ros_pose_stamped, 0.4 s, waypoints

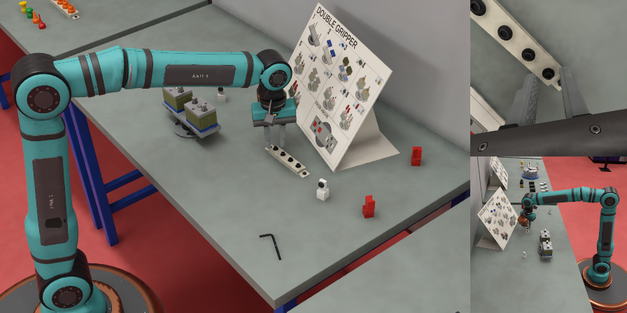R 667 -167 37, 0 0 -100, -87 50 0, 26. Base. Camera -164 -1333 1119, 41 67 -62, 82 -57 -8
pose: {position: {x: 0.6675, y: -0.1674, z: 0.0370}, orientation: {x: -0.499, y: 0.866, z: 0.002, w: 0.001}}
gripper: {position: 0.0255}
base: {forward: 0.0000, left: 0.0000, turn_left: 0.000}

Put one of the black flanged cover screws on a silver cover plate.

pose: {position: {x: 0.6677, y: -0.1674, z: 0.0284}, orientation: {x: -0.499, y: 0.866, z: 0.001, w: 0.001}}
base: {forward: 0.0001, left: 0.0002, turn_left: 0.000}
